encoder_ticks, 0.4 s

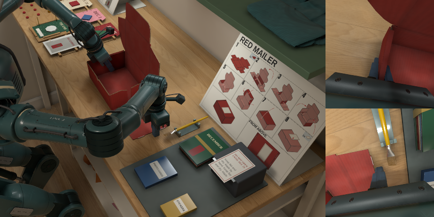R joints 106 55 -116 96 -82 76 -138, 481 -306 12, 1 0 -100, -7 -100 0, 0. L joints 102 30 -110 105 -107 67 -103, 510 92 21, 40 -2 -92, -6 -100 0, 9. Torso joints 267. Base. Camera 17 -1075 965, 39 61 -68, 84 -54 0
3251,2672,733,3142,1111,2916,481,0,3211,2385,792,3245,830,2810,878,9,267,0,0,2048

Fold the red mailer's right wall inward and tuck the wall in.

3249,2687,759,3144,1151,2907,465,0,3207,2385,784,3254,804,2804,898,7,266,0,0,2048
